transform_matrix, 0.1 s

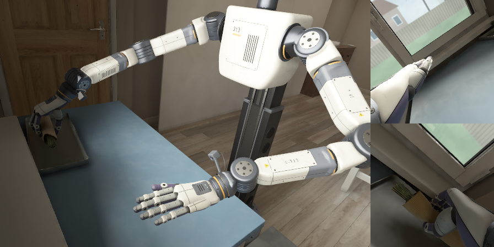R 770 -304 66, 14 0 -99, 99 2 14, 35, tips 16 20 125, 21 70 126, 4 69 126, -12 67 122, -28 65 110. L 616 251 64, 47 -22 -86, -84 18 -51, 30, tips 55 -104 74, 26 -144 97, 4 -153 102, -18 -145 98, -40 -123 85. Base. Camera 895 590 556, -59 -67 -45, -78 61 11
right matrix: -0.016 0.991 0.136 0.770 1.000 0.016 0.003 -0.304 0.001 0.136 -0.991 0.066; gripper: 0.035; thumb: 0.016 0.020 0.125; index: 0.021 0.070 0.126; middle: 0.004 0.069 0.126; ring: -0.012 0.067 0.122; little: -0.028 0.065 0.110
left matrix: -0.259 -0.843 0.471 0.616 -0.961 0.175 -0.215 0.251 0.099 -0.509 -0.855 0.064; gripper: 0.030; thumb: 0.055 -0.104 0.074; index: 0.026 -0.144 0.097; middle: 0.004 -0.153 0.102; ring: -0.018 -0.145 0.098; little: -0.040 -0.123 0.085
base: 0.000 0.000 0.000

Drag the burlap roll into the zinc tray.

right matrix: -0.016 0.991 0.135 0.769 1.000 0.016 0.002 -0.305 0.000 0.135 -0.991 0.053; gripper: 0.020; thumb: 0.016 0.040 0.120; index: 0.021 0.059 0.123; middle: 0.004 0.063 0.124; ring: -0.012 0.063 0.121
left middle: 0.004 -0.154 0.102
